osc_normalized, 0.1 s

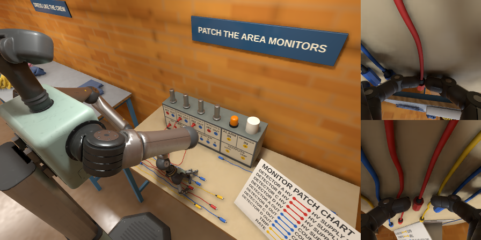R 384 -265 3, 20 -53 -82, 96 26 6, 26, tips 0 -23 128, 23 105 127, 0 21 130, -23 99 133. L 383 310 4, 24 53 -81, -96 27 -11, 6, tips 0 14 128, 23 -99 133, 0 -9 130, -23 -87 142. Base. Camera -61 -646 1071, 56 48 -68, 59 -80 -9

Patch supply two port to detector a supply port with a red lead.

[0.000, 0.000, 0.000, 0.000, 0.000, 0.000, 0.46, 0.000, 0.000, 0.000, 0.000, 0.000, 0.000, 0.000, 0.000, 0.000, 0.000, -0.008, 0.007, 0.000, 0.000, 0.000, 0.000, 0.000, 0.000, 1.00, 0.000, 0.000, 0.000, 0.000, 0.000, 0.000, 0.000, 0.000, 0.000, 0.000, 0.000, 0.000, 0.000, 0.000, 0.000]
